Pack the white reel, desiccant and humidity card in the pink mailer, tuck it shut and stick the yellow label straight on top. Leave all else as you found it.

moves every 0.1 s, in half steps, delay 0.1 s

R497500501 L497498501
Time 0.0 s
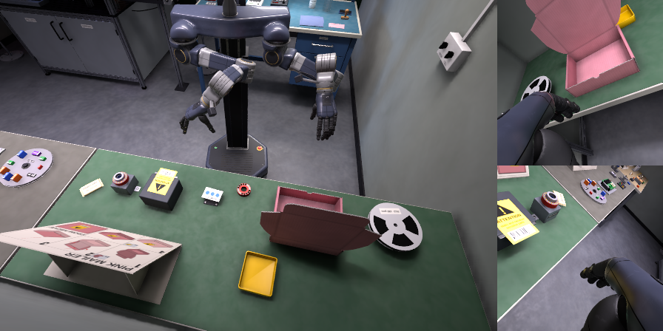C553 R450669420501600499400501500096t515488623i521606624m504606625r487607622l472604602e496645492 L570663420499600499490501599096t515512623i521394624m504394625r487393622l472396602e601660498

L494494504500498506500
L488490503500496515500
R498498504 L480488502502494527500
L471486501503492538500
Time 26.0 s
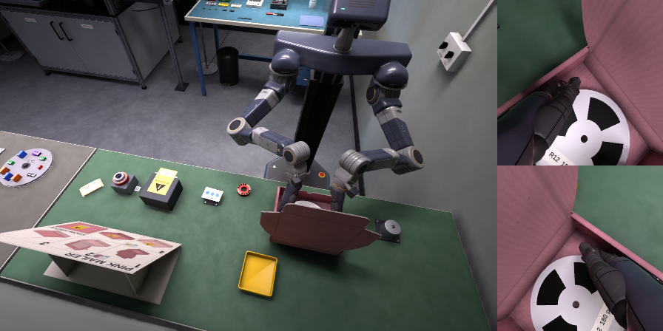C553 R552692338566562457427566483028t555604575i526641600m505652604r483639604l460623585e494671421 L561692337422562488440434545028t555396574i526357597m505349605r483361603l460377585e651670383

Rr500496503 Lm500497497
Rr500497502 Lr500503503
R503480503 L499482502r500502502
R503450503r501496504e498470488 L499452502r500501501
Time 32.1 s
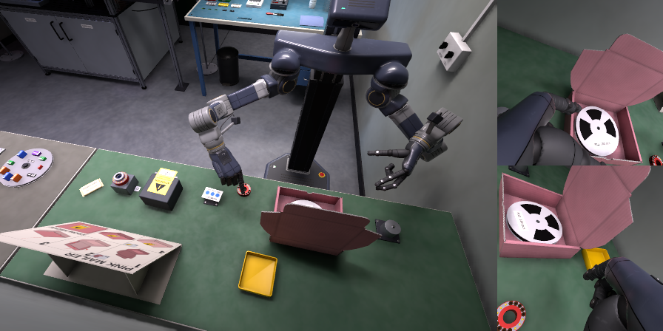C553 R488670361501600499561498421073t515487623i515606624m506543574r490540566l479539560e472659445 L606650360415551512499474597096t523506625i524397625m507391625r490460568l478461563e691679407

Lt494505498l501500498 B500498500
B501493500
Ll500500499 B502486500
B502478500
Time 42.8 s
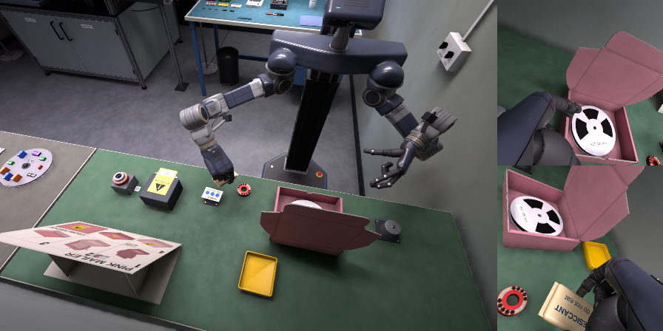C553 R484670363501600499562499422032t515512624i516572625m506545563r490543556l478542551e470659447 L605650360415551512498474597096t515512622i524397625m507394625r490460566l478461560e690679408

B499506500
hold
hold
hold
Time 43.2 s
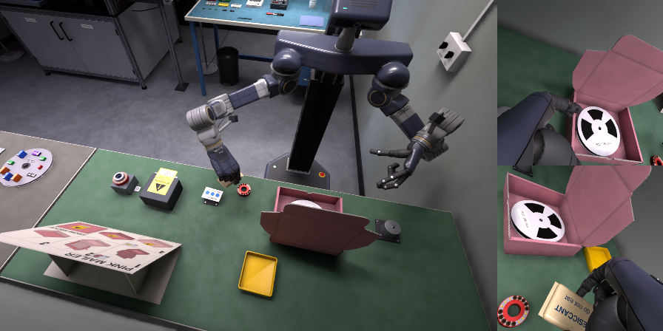C553 R486670363501600499562499422032t515512624i516572625m506545563r490543556l478542551e472659447 L607650360415551512498474597096t515512622i524396625m507394625r490460566l478461560e691679408

hold
hold
hold
hold
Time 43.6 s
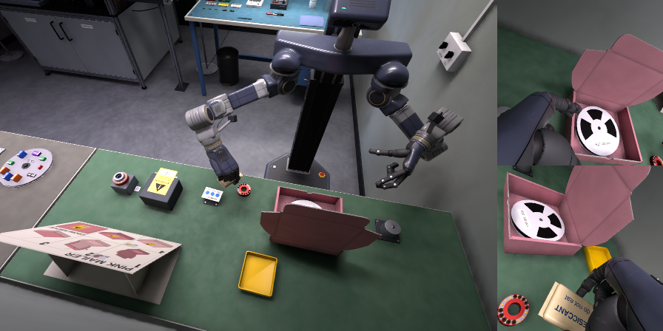C553 R486670363501600499562499422032t515512624i516572625m506545563r490543556l478542551e472659447 L607650360415551512498474597096t515512622i524396625m507394625r490460566l478461560e691679408

R524500495500502500500
R551502487500506500500
R574506479500510500500
R586506476500512500500
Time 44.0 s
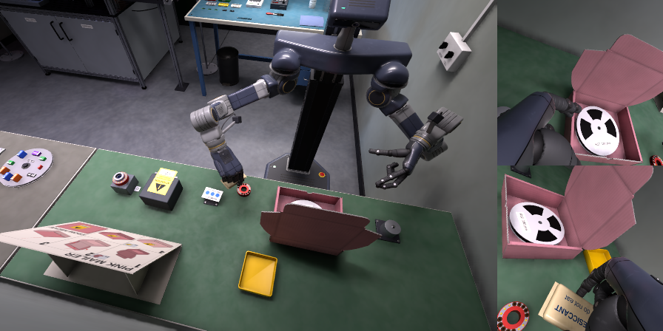C553 R493671361501600499560499420032t515512624i516572625m506545563r490543556l478542551e473661444 L607650360415551512498474597096t515512622i524396625m507394625r490460566l478461560e691679408

R593506474500510500500e514500471
R596506473500510500500
R594506473500512500500
R594506473498512499500
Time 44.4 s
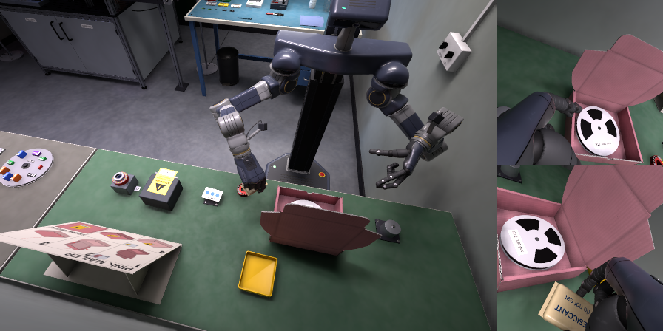C553 R513672355501600500553499415032t515512624i516572625m506545563r490543556l478542551e477661437 L607650360415551512498474597096t515512622i524396625m507394625r490460566l478461560e691679408

R593506474498512499500
R593506474500512500500e530488454
R593506474499512502500e532484455
R593506474497512501500e541486450
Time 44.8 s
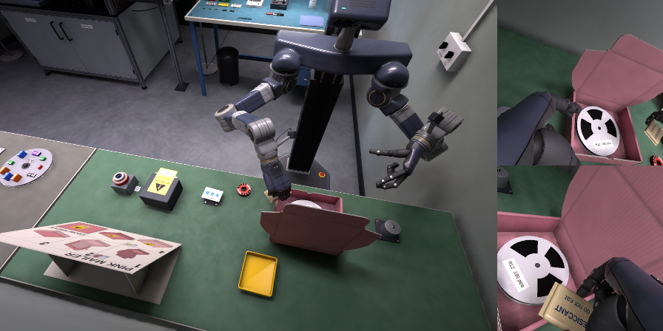C553 R533674348500600500545499411032t515512624i516572625m506545563r490543556l478542551e484659427 L607650360415551512498474597096t515512622i524396625m507394625r490460566l478461560e691679408

R593506474498512499500e548490449
R593508474500512500500e552486448
R592506474500512500500e556484450
R587506474500510500500e559486453
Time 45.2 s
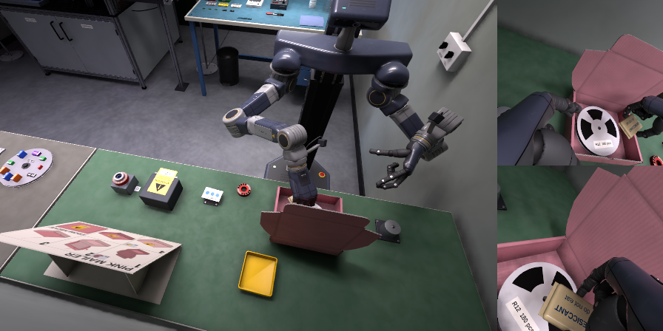C553 R554676342500600499537499407032t515512624i516572625m506545563r490543556l478542551e495656416 L607650360415551512498474597096t515512622i524396625m507394625r490460566l478461560e691679408

R571504480498508499500e553488462
R554502486498506499500
R528502495498504499500
R508500501
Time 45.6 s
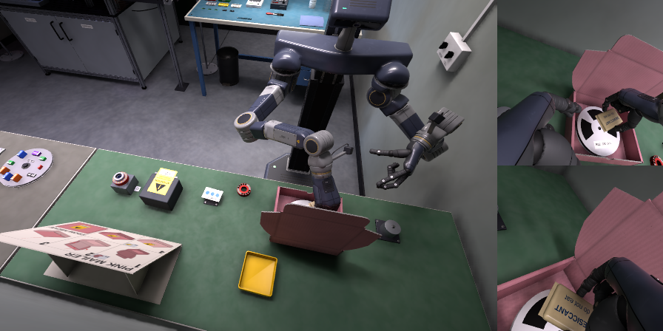C553 R568677338500600499531499405032t515512624i516572625m506545563r490543556l478542551e504654410 L607650360415551512498474597096t515512622i524396625m507394625r490460566l478461560e691679408

hold
hold
hold
hold
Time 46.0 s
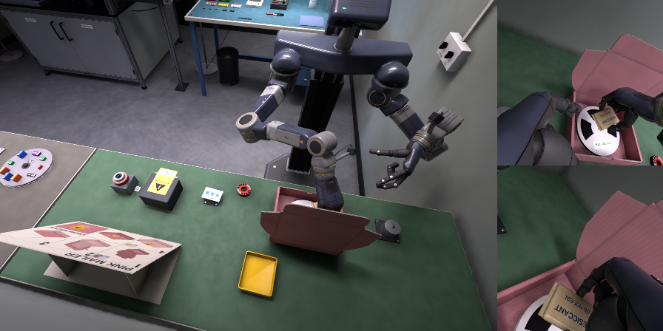C553 R569677338500600499531499405032t515512624i516572625m506545563r490543556l478542551e504655410 L607650360415551512498474597096t515512622i524396625m507394625r490460566l478461560e691679408

R497498501t502510500i500491499
hold
R497498503
hold
hold
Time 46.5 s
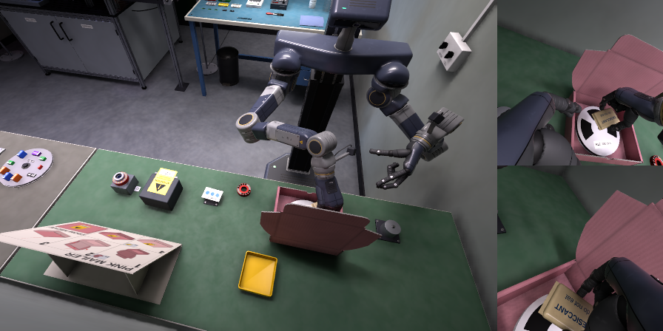C553 R568677338500600499531499405032t516512625i514572626m506545563r490543556l478542551e503655410 L607650360415551512498474597096t515512622i524396625m507394625r490460566l478461560e691679408

hold
R497524497t499510499
R498552490
R495568485
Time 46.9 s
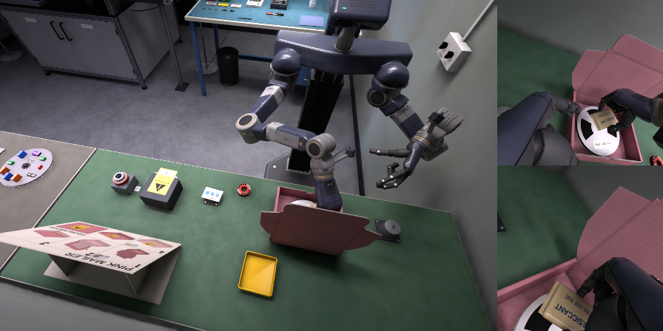C553 R568683336500600499531499405032t515512624i514573626m506545563r490543556l478542551e504658411 L607650360415551512498474597096t515512622i524396625m507394625r490460566l478461560e691679408

R495570485e502530505
R495568487
R495560491
R497548497
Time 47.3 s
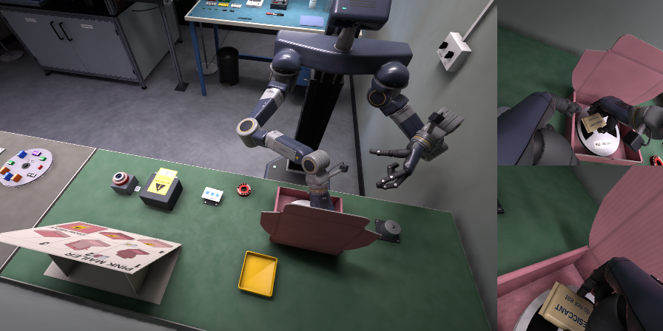C553 R567697333500600499531499405032t515512624i514573626m506545563r490543556l478542551e504665412 L607650360415551512498474597096t515512622i524396625m507394625r490460566l478461560e691679408

R500534500
R499516502
hold
hold
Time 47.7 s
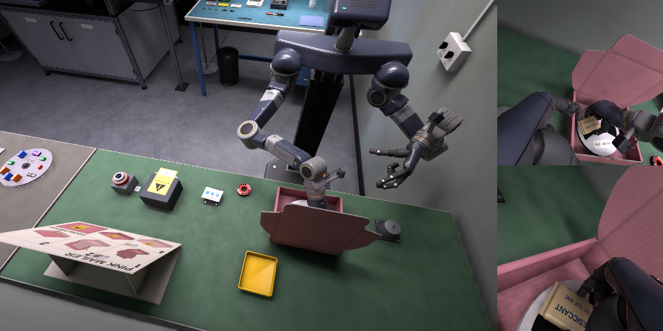C553 R567702333500600499531499405032t515512624i514572626m506545563r490543556l478542551e504667413 L607650360415551512498474597096t515512622i524396625m507394625r490460566l478461560e691679408

Rt500507500i501492499
Rt500502500i500497500
Rt500499500i500501500
Rt500498500i500502500
Rt500497500i500504500
Rt500496500i500505500
Rt500493500i500514499m500499505r500498504l500500503
Rt500493500i501514499m500499506l500499503
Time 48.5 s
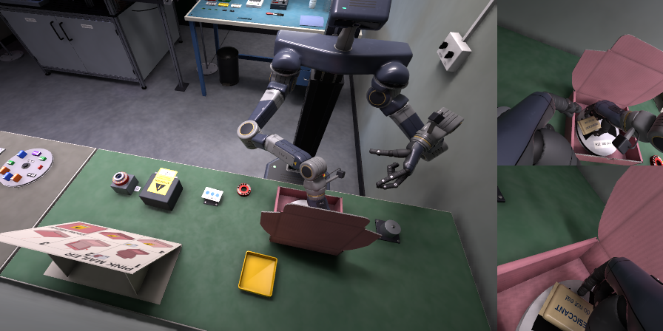C553 R567702333500600499531499405041t515506625i514580626m506544564r490542557l478542552e504667413 L607650360415551512498474597096t515512622i524396625m507394625r490460566l478461560e691679408

Ri501508499m500500506r500498507l501498506
Ri501499500m500500506r500500504l500499503
Rm500500505r500500504l500500503
Rt501500499i500497500m500500504l500500502
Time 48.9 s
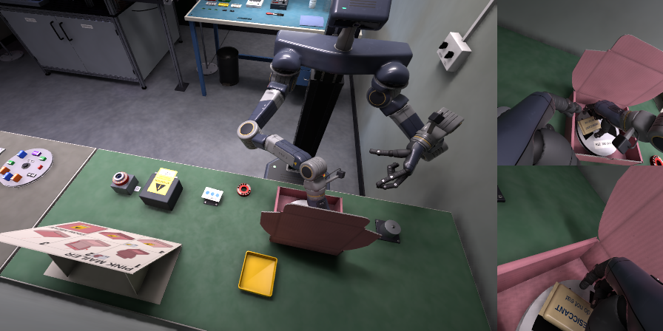C553 R567702333500600499531499405049t515502625i515586625m506544572r490541563l478540557e504667413 L607650360415551512498474597096t515512622i524396625m507394625r490460566l478461560e691679408

Rm500500502r500500502
Rt500501500r500500502
Rt500504500l501500501
Rt500506500r500499501
Rt500506500l500499501
hold
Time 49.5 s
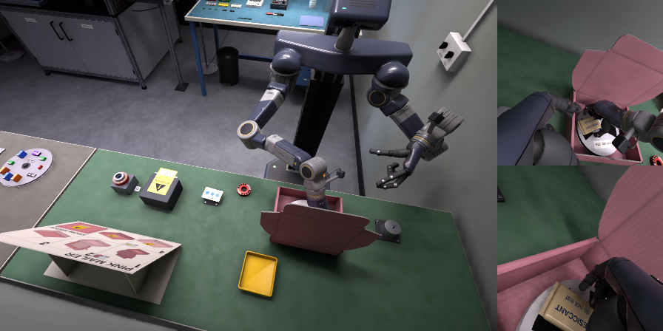C553 R567702333500600499531499405043t515506624i515585625m506544574r490540566l479540559e504667413 L607650360415551512498474597096t515512622i524396625m507394625r490460566l478461560e691679408

hold
R499500502
Rt500502500
Rl501500500
Rt499502501
R499496502
R499476502
R500450504
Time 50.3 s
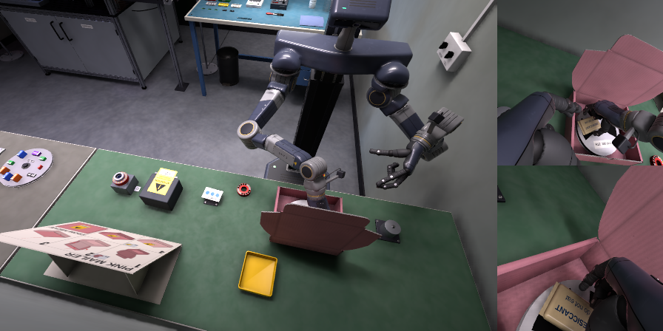C553 R567701333500600499531499405040t515510625i515585625m506544574r490540566l479539560e504667413 L607650360415551512498474597096t515512622i524396625m507394625r490460566l478461560e691679408

R502426516t500500499e496458490
R503414529
R489412541498500499500t501499500
R472420547494500498500
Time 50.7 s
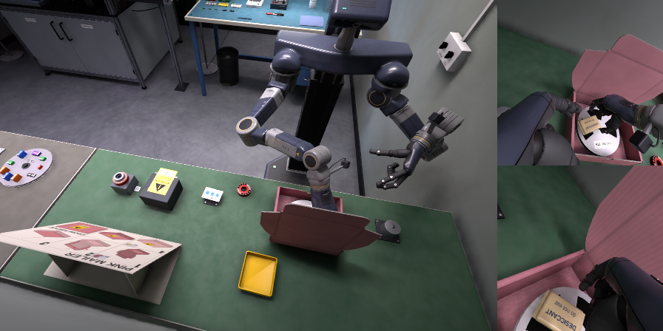C553 R568685337500600498531498405039t515510624i515585625m506544574r490540566l479539560e502658412 L607650360415551512498474597096t515512622i524396625m507394625r490460566l478461560e691679408

R439446546489498495500t500499500
R413474546485498494500e425522564
R401492545483498493500e423536580
R401496545483498493500e432546589
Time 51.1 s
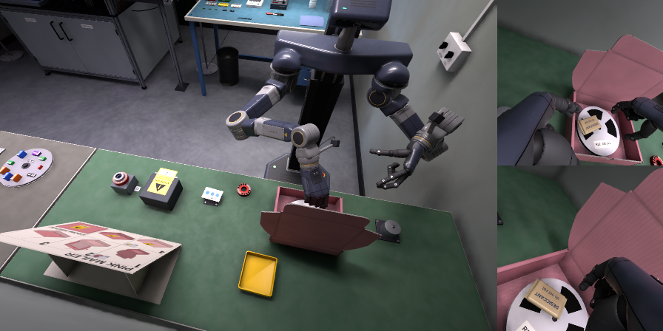C553 R553676346504599489532488406040t515509624i515585625m506544574r490540566l479539560e487662425 L607650360415551512498474597096t515512622i524396625m507394625r490460566l478461560e691679408

R401498545483496493500e445552594
R401498543483496493500e457552597
R402498541483498495500e468552597
R402500541483498495500e479550595
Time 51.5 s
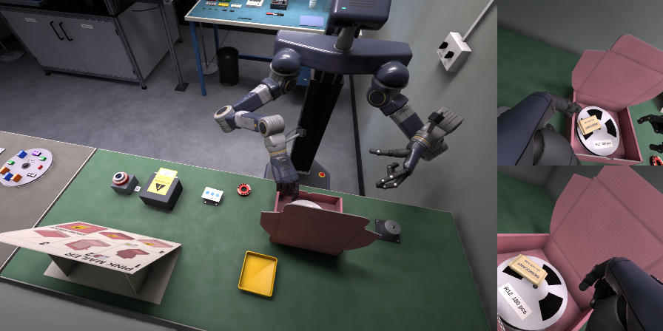C553 R532675355509597476533474409041t515509624i515585625m506544574r490540566l479539560e476674446 L607650360415551512498474597096t515512622i524396625m507394625r490460566l478461560e691679408

R401502543483498493500
R401506543485498494500
R403510539485498494500
R403514539487498495500e515540567
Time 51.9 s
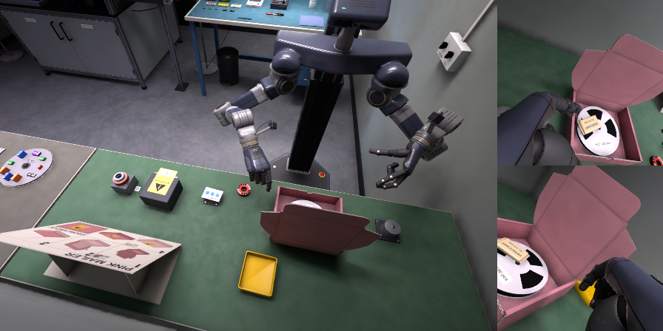C553 R511676363514592464532461414041t515509624i515585625m506544574r490540566l479539560e477685466 L607650360415551512498474597096t515512622i524396625m507394625r490460566l478461560e691679408

R403518539488498497500e516532559
R404522537488498497500e519528547
R404524537489498495500e519526536
R404524537489498495500e515520526
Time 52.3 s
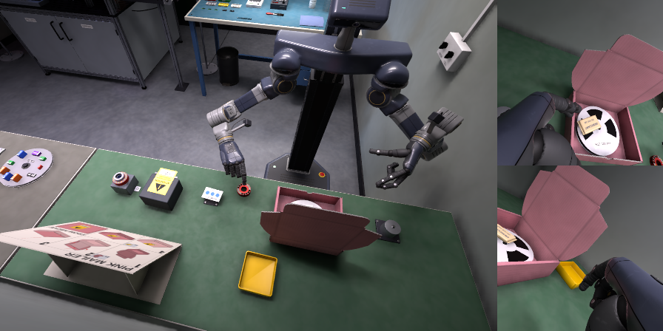C553 R490680371518588456532452418041t515509624i515585625m506544574r490540566l479539560e481692477 L607650360415551512498474597096t515512622i524396625m507394625r490460566l478461560e691679408

R404524537488498497500e511512520
R404524537488498497500e505506513
R406524538489498495500e500500506
R411524536491498496500e495494502
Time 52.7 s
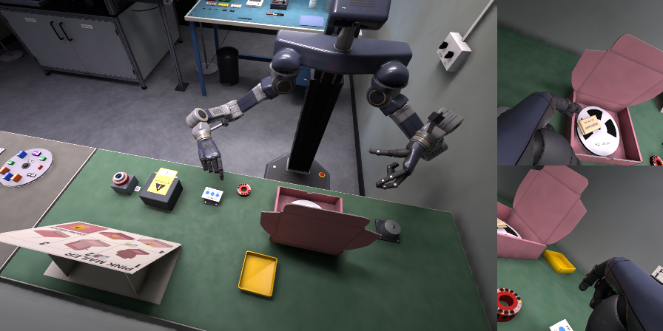C553 R468685378522583448531444424041t515509624i515585625m506544574r490540566l479539560e483694480 L607650360415551512498474597096t515512622i524396625m507394625r490460566l478461560e691679408

R425518529492500499500e491488496
R443512522494500500500e492488494
R470506514496500498500e493492495
hold
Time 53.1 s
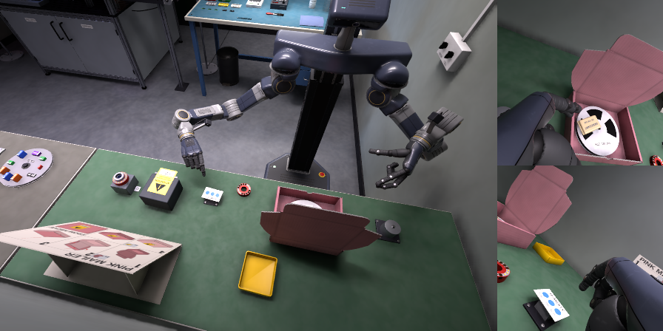C553 R453689384524579443530438427041t515509624i515585625m506544574r490540566l479539560e481692480 L607650360415551512498474597096t515512622i524396625m507394625r490460566l478461560e691679408

hold
R502498501
R502502501t500504500i500495500
R505522493492500499500t500512500i500487500
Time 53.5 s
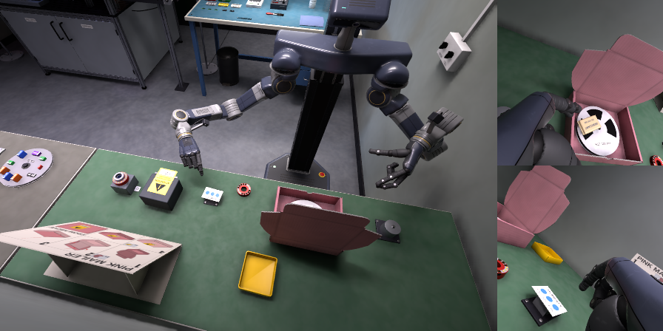C553 R453689384524579443530438427040t515509624i515584625m506544574r490540566l479539560e481692480 L607650360415551512498474597096t515512622i524396625m507394625r490460566l478461560e691679408

R509544484485498494500i500487500
R512556477480498491500t500510500i500488500
R514556473482500492500t500509500i500496500
R514538471487502495500t500507500i500496500
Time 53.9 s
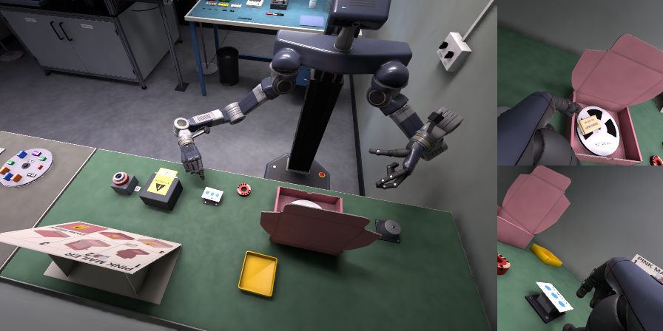C553 R455699379528571435528429435020t515522624i515569625m506544574r490540566l479539560e487699476 L607650360415551512498474597096t515512622i524396625m507394625r490460566l478461560e691679408

R516520468493500497500t501503500i500497500
R517508466i500499500
R516502468t500505499i500494499m500500498r500501498l500500499
R510498481t500501500i500499500m499500500r500501500l500501500e496496494
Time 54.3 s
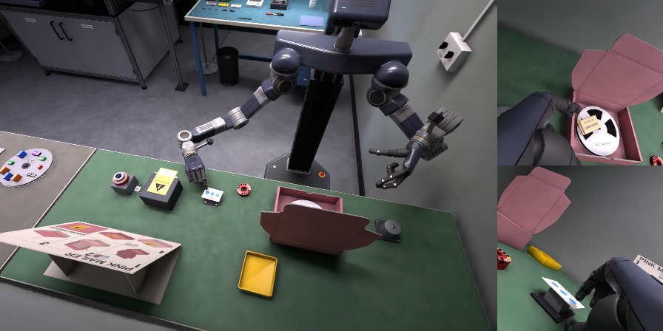C553 R458703372530567432526426439014t515526624i515567625m506544574r490540566l479539560e489700472 L607650360415551512498474597096t515512622i524396625m507394625r490460566l478461560e691679408

Rt500505499i500495499m500500499r500500499l500500499
Rt500501500i500499500m500500501r500500501l500500501
Rt500499500i500501500
Rr500500501
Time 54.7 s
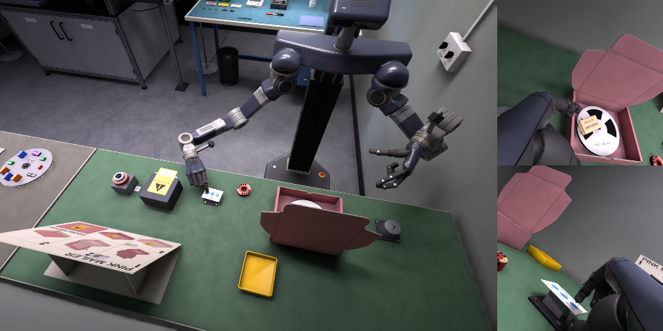C553 R459703370529567432526426438010t515529624i516564625m506543574r490541566l479539560e488700472 L607650360415551512498474597096t515512622i524396625m507394625r490460566l478461560e691679408

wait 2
R504498502
hold
R502500501
hold
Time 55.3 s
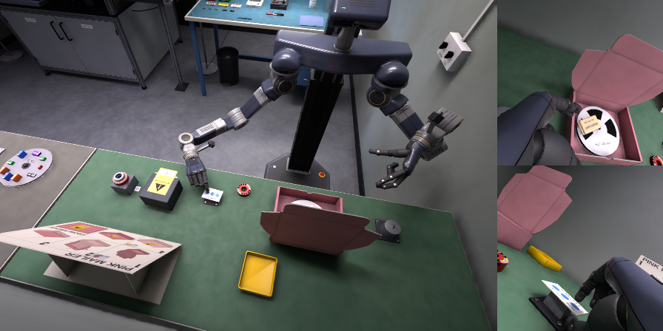C553 R459703370529567432526426438012t515528624i516565625m506544574r490540566l479539560e488700472 L607650360415551512498474597096t515512622i524396625m507394625r490460566l478461560e691679408

hold
Rt500504500i500497500
hold
hold
Rt500503500i500497500
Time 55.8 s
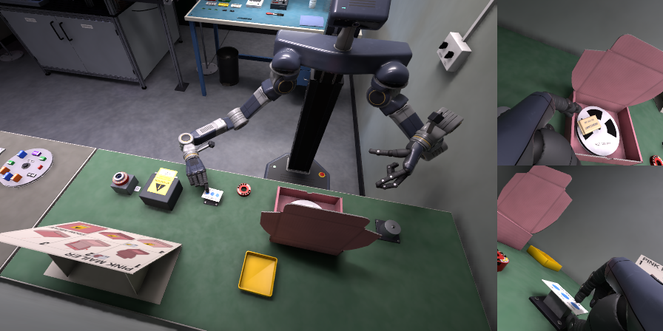C553 R459703370529567432526426438007t515531624i516563625m506544574r490540566l479539560e488700472 L607650360415551512498474597096t515512622i524396625m507394625r490460566l478461560e691679408

Rt500503500
Ri500497500
Rt500503500i500497500
Rt500503500i500497500
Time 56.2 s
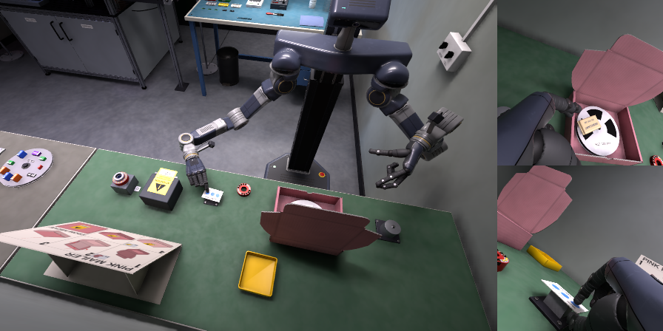C553 R459703370529567432526426438003t515535624i516560625m506544574r490540566l479539560e488700472 L607650360415551512498474597096t515512622i524396625m507394625r490460566l478461560e691679408

Rt499503500i500497500
Rt499503500i500496500
Rt500501500i500499500
Rt501504498i501495498m500500499r500500498l500500498
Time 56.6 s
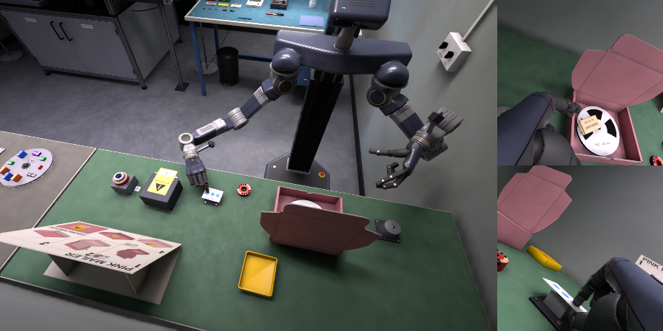C553 R459703370529567432526426438000t515537624i516558626m506544574r490540566l479539560e488700472 L607650360415551512498474597096t515512622i524396625m507394625r490460566l478461560e691679408

Rt501506498i501494498m500500497r500500497l501500497
Rt501506498i501493498r500500497
Rm500500497r500500497l501500497
Rm500500497r500500497
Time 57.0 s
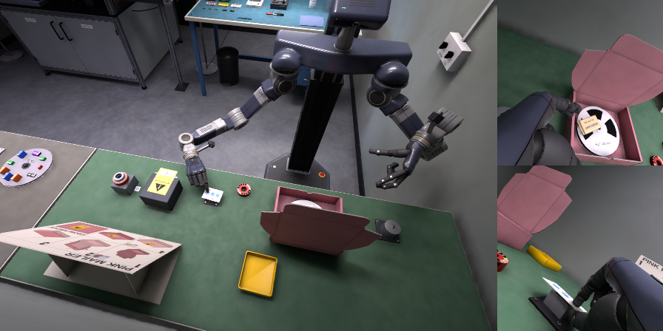C553 R459703370529567432526426439000t515539623i516557625m506544571r490540563l479539557e488700472 L607650360415551512498474597096t515512622i524396625m507394625r490460566l478461560e691679408

Rm500500497r500500497l500500498
Rm500500497r500500497l500500498
hold
R502486501m500500497r500501498l500501498
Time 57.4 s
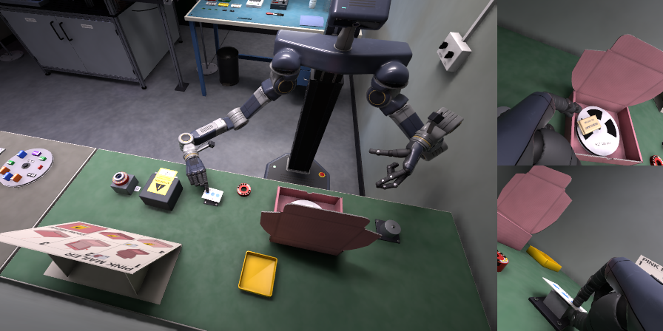C553 R459703370529567432526426439000t515538623i516557625m506544568r490540560l479539554e488700472 L607650360415551512498474597096t515512622i524396625m507394625r490460566l478461560e691679408

R502466501
R501438503
R501414503m500500499r499501499l500501499
R511402500t500502500i500498499e474474504
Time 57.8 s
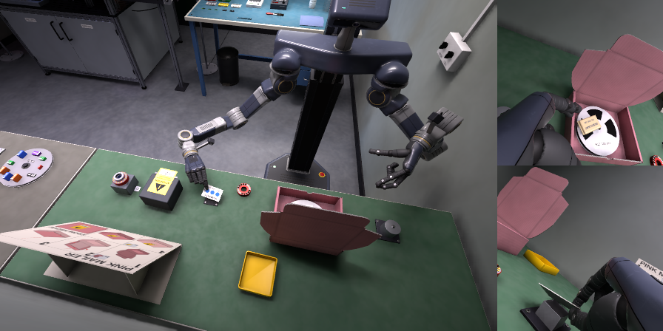C553 R459694370529567432526426438000t516540623i516554625m506544565r490541558l479540553e486697472 L607650360415551512498474597096t515512622i524396625m507394625r490460566l478461560e691679408

R530404495t500500501i500500499m500500501r500501500l500500501e476476505
R556424487502500501500r500500502
R583454479503500503500t500501500m500500502l500499502
R602478476506500502500
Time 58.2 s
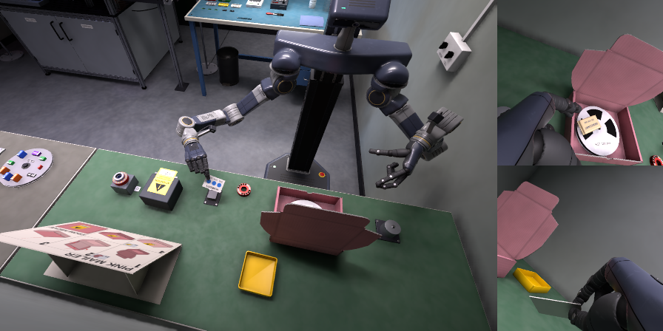C553 R468676368529568433527427437000t516540624i517554624m506544566r490542559l478541553e483695473 L607650360415551512498474597096t515512622i524396625m507394625r490460566l478461560e691679408

R606488475504498502500i500499500m500500501r500500501e513514499
R606492475504498502500e510510498
R604494475504500502500e508508491
R604494475504500502500i500499500m500500501e504504484
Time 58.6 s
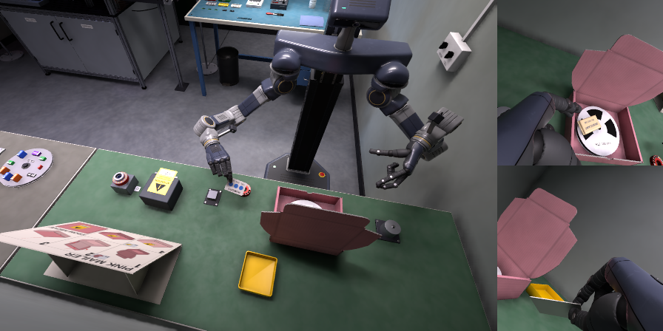C553 R490674362528571436528430435000t516540624i516554624m506544567r490542560l478540554e486698472 L607650360415551512498474597096t515512622i524396625m507394625r490460566l478461560e691679408

R604494475504498502500
R603496472506500502500
R603500468
R601504462504502502500
